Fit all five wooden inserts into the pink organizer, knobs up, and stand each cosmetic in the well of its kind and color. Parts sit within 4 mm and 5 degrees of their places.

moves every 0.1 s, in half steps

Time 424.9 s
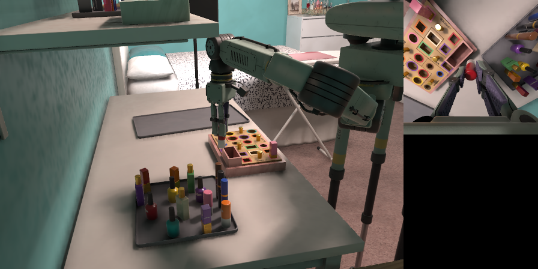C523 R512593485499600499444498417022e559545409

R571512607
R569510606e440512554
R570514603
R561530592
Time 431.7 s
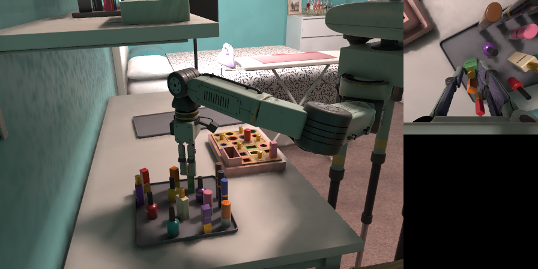C523 R486610455500600500476500403031e558562403

hold
R500500500500500500477
hold
hold
hold
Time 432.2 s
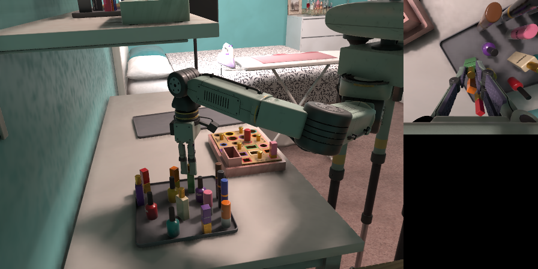C523 R486610455500600500476500403016e558562403

hold
hold
hold
hold
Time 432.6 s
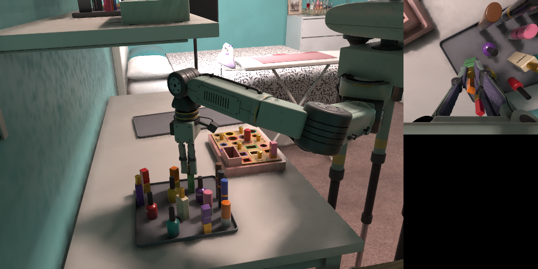C523 R486610455500600500476500403014e558562403

hold
hold
R501476502
R506452505501502502500e504472505
R522444521500510503500
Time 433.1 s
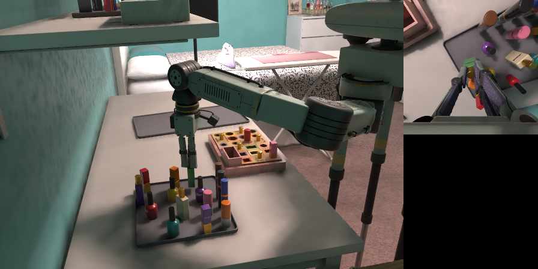C523 R487604456500600501475500403014e559560403

R541454539498522501500
R561460562499540498500
R573464575500554497500e498486507
R581466581500566497500e493486511
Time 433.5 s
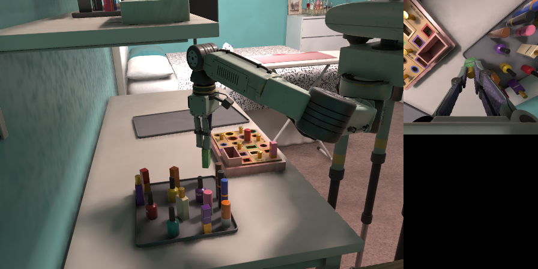C523 R500596469499600500447499415014e559556404

R581468581502574499500e485494514
R581476584502578499500e479494519
R581486581500578497500e484476522
R581492581499578498500e481474528
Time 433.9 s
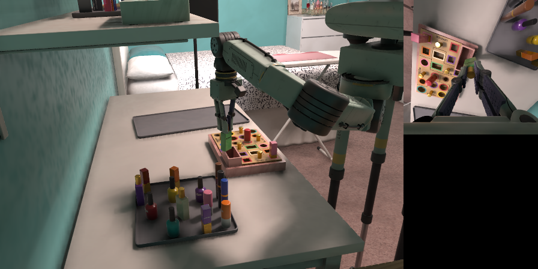C523 R517591487500600500410500456014e556553407

R583492585500578500500e469488535
R579494583502568499500e459500539
R574500576500558497500e457500546
R561518562500544497500e464504538
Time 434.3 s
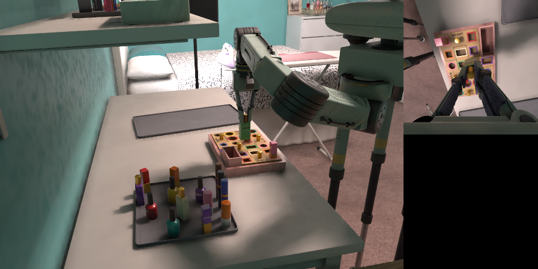C523 R532591503499600499400499501014e549550416

R542536544502528499500
R526546528502514499500
R515544516
R509528508
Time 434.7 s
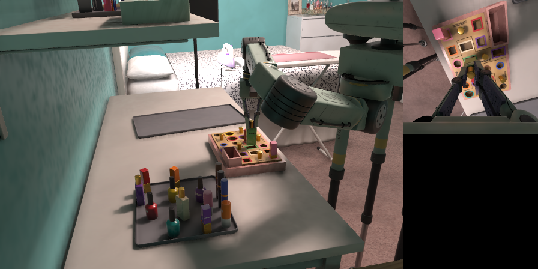C523 R537600508500600500401500511013e544553420

R502510503
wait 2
R500500500
hold
R500502500
R502506499
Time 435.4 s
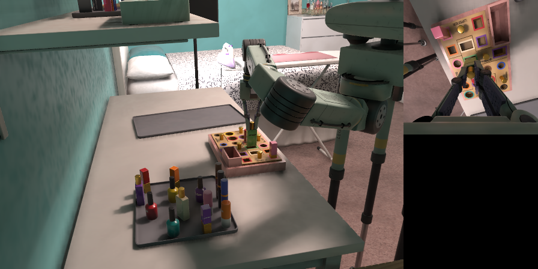C523 R538600509500600500401500510014e544554420

R502508499
R500510500
R500512500
R500512500
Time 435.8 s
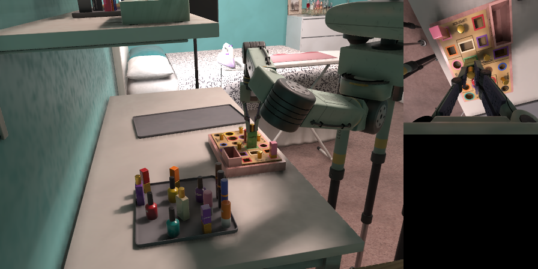C523 R538603508500600500401500510013e544555419

R500510500
R500510500
R500512500
R500512500
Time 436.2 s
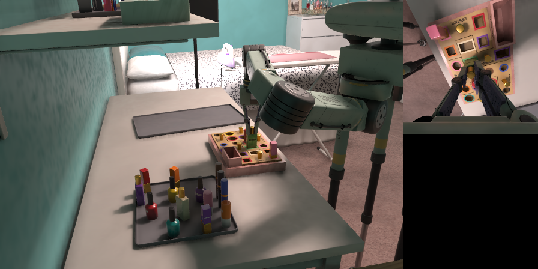C523 R538605508500600500401500510013e543556419

R500512500
R500510500
R500506500
hold
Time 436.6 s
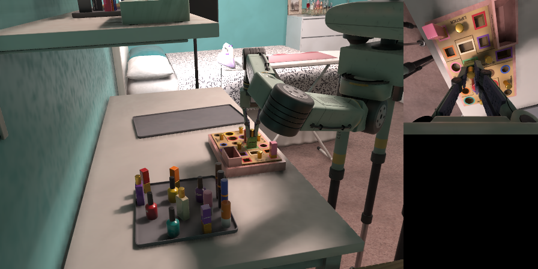C523 R538607508500600500401500510014e543557419

hold
R500500500502500499510
R500500500502502499509
hold
hold
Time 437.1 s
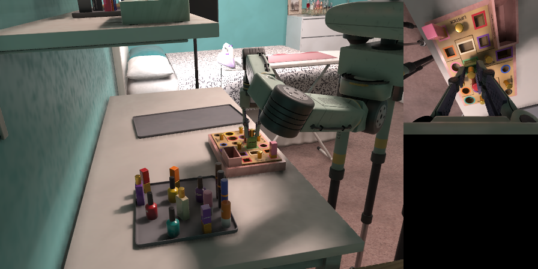C523 R538607508501600501401501511023e543558419

hold
hold
R500472500498498501500
R496446495e510468503
R487446483
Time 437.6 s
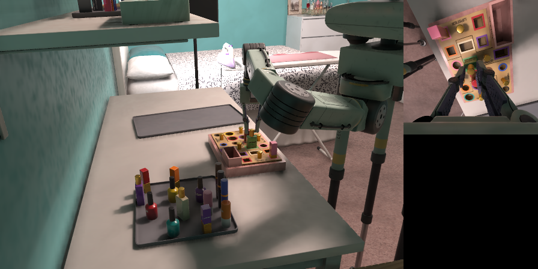C523 R537602508500600500401500510023e544555419

R473462462500496500500
R454482434500486500500
R437500409500478500500e553514438
R429510396500474500500e574490435
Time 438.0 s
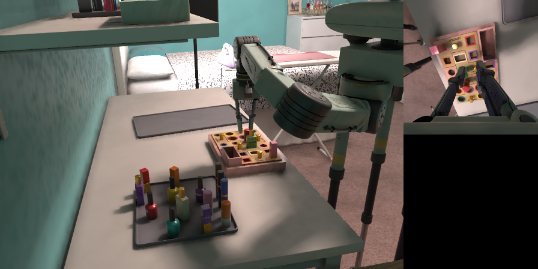C523 R529597496500600500400500502023e551556410

R423510388500470500500e573492441
R422510386498468501500e557508453
R420512387498466501500e543516464
R419512386498466501500e536514472
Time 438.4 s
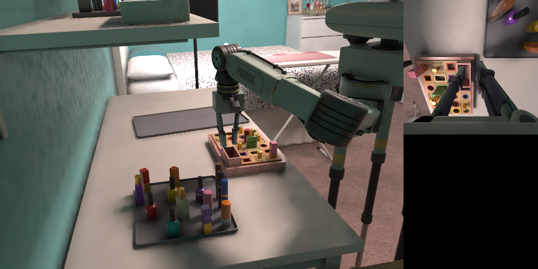C523 R513599472500600501402500479023e564557400

R423510390498468501500e527512479
R424514392498470501500e517510487
R429518398498474501500
R446526420498484501500
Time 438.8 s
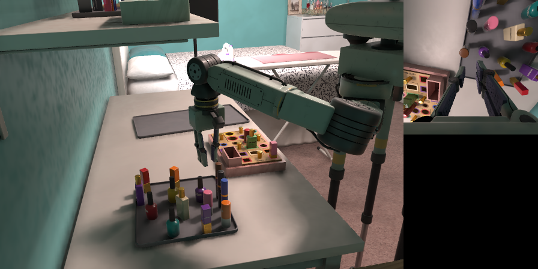C523 R498602450501600501409501459023e569560397

R465530449498492501500
R482520476
R492508493
hold
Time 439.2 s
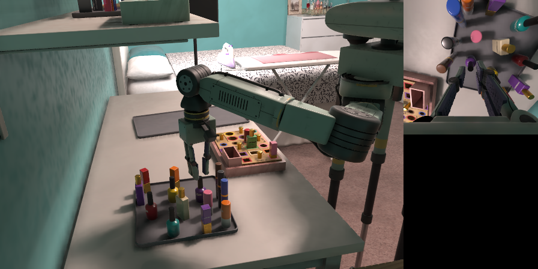C523 R493606442500600500410501456023e568563396

hold
R501518502
R501534502
R500540500e504514495
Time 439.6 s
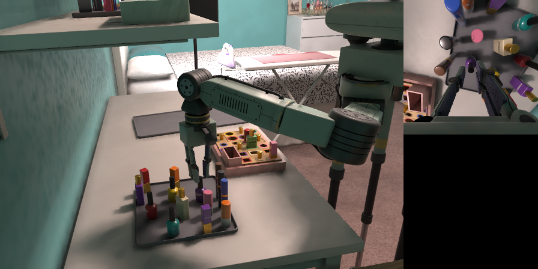C523 R493610443500600500410500456023e569565395

R500532500
R500518500
hold
hold
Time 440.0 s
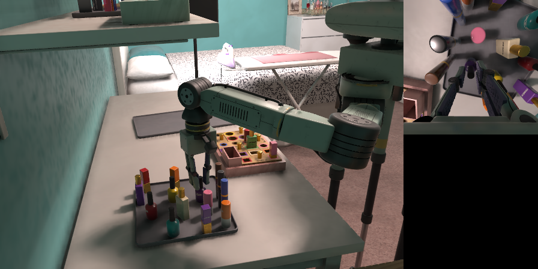C523 R493614443500600500410500456023e569566395

hold
R500500500500500500484
hold
hold
hold
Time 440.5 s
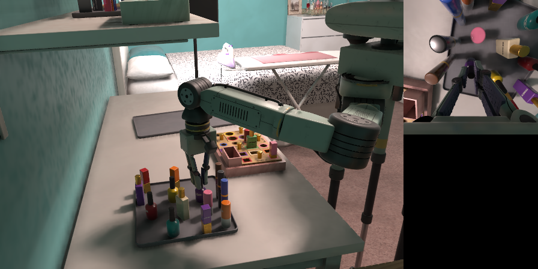C523 R493614443500600500410500456013e569566395

hold
hold
hold
hold
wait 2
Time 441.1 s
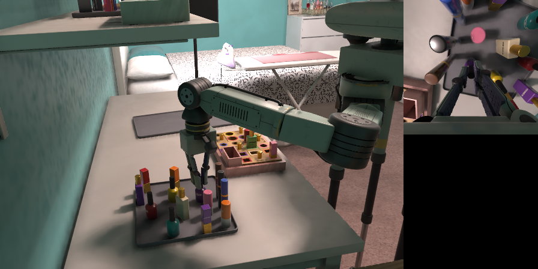C523 R493614443500600500410500456012e569566395

R501474502
R503452508
R510448525
R518458547e491472512
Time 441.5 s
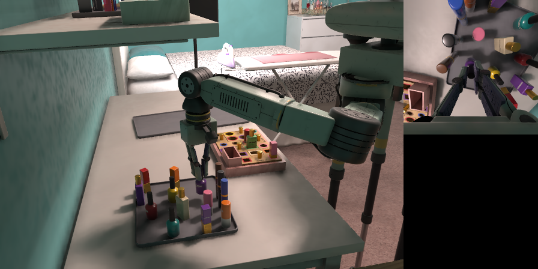C523 R494607445500600500410500456012e568563396

R528468575e483470518
R533476598e473476524
R533480614e460476533
R532480619e453474541
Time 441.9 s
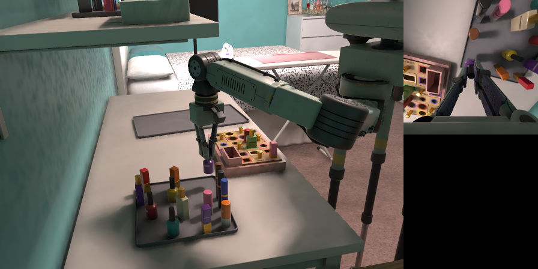C523 R500601464500600500410500456012e563557401

R529478619e451472548
R529478619e449472555
R532482619e448472560
R535490617e451474564
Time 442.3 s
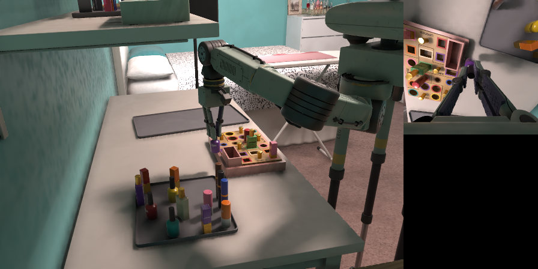C523 R506597489500600499410500456012e552551413

R543500614e453478567
R550510613e456482567
R559518609e460486566
R566522601e455508566
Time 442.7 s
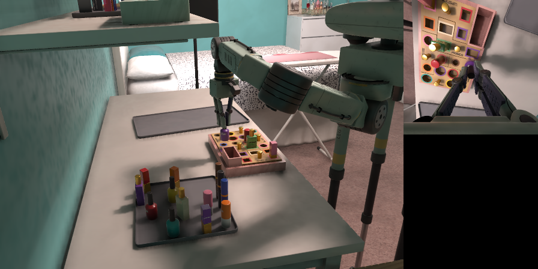C523 R516598512500600499410500456012e542546427

R574524589e454524561
R577524577
R563518555
R545512536
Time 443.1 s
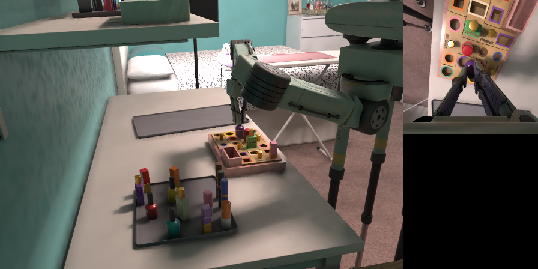C523 R531603529500600499410499456012e534549439

R525508516
hold
R500500500
hold
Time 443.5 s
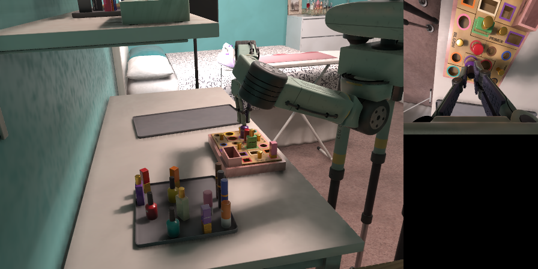C523 R534604531500600500410500456012e534549441

hold
R500502500
R500504500500500503500
R500508500
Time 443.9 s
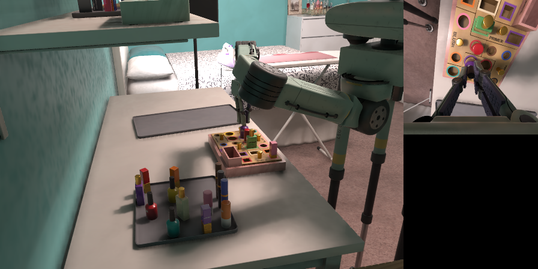C523 R534605531499600500410499456012e534549441

R500510500
R500512500
R500512500
R500512500
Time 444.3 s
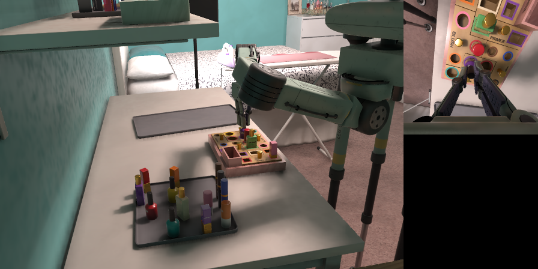C523 R534607531499600500410499456012e533550441

R500510500
R500512500
R500512500
R500512500
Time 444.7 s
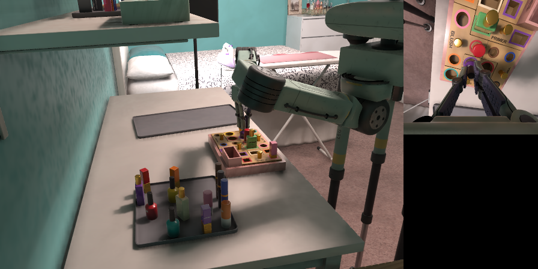C523 R534610531499600500410499456012e533551441

R500510500
R500506500
hold
hold
R500500500500500500511
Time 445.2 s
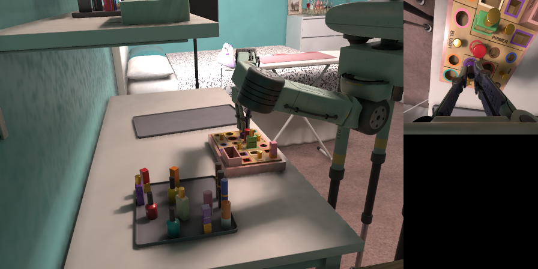C523 R534611531499600500410499456012e532552441

hold
hold
hold
hold
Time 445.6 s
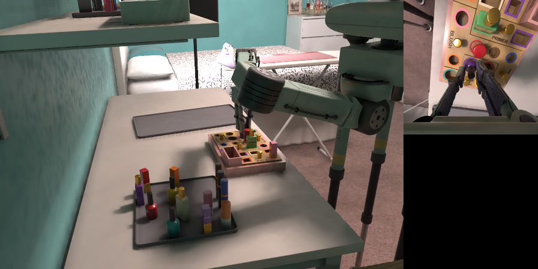C523 R534611531499600500410499456023e532552441

hold
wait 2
R500474500502500499500e507484499
R499446498
R498430494
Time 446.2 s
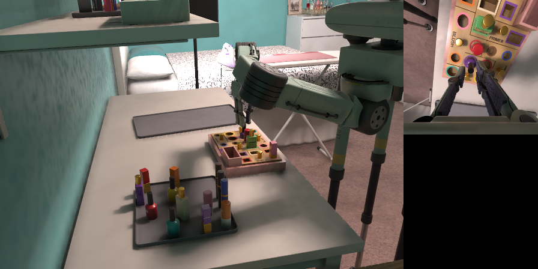C523 R534603531499600501410500456023e534549440

R491436489499500498500
R478458469
R461482447e520504454
R444502422e526520432
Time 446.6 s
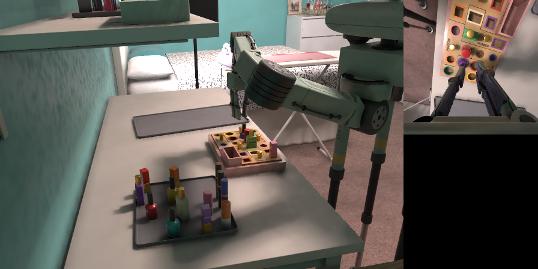C523 R528596523500600500410500456023e537547435

R432508406e531528423
R427512397e536532422
R427512397e536532432
R427512397e536530439
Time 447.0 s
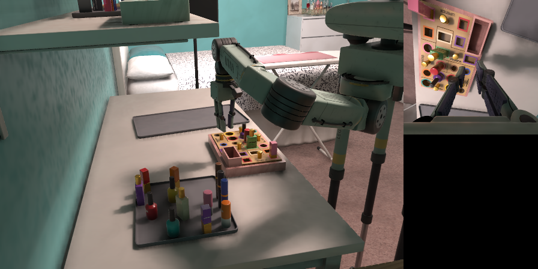C523 R513598501500600501410501456023e544554420

R429512398e534526449
R425512396e533522454
R426512395e536502462
R426512395e537488469
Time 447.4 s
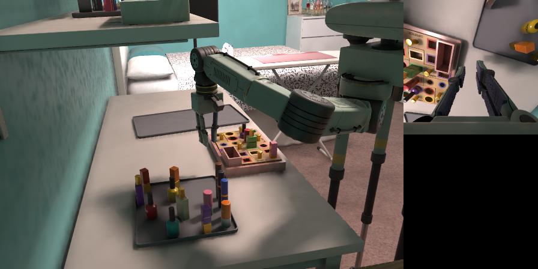C523 R498601479501600501410501456023e551558410

R426510395e527494476
R426512398e517510482
R426514398e509514488
R430514403e502516493
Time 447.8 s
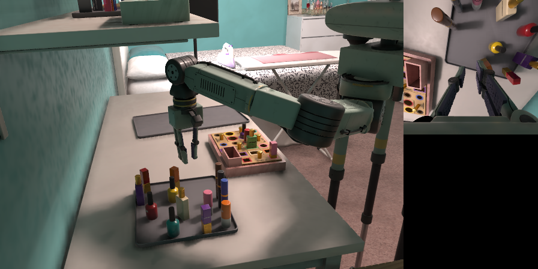C523 R483603457501600501410501456023e555559406

R436512411e494514499
R448514429e496510501
R465512451
R480508475
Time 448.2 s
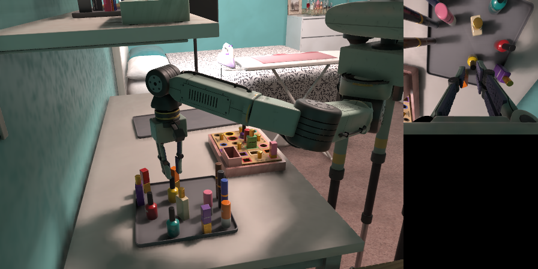C523 R474606444501600501410501456023e554562406

hold
hold
hold
R500518500
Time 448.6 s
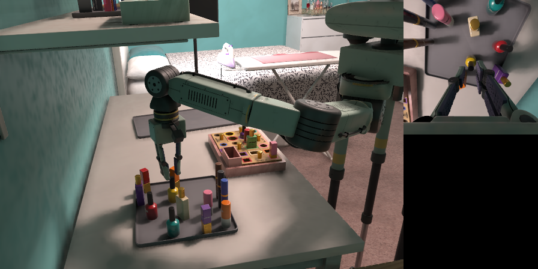C523 R474606443500600500410500456023e554562406

R500534500
R500540500
R500532500
R501518502
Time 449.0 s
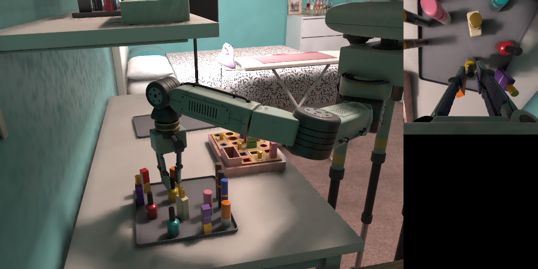C523 R474614443500600500410500456023e554566405

hold
hold
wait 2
R500500500500500500484
hold
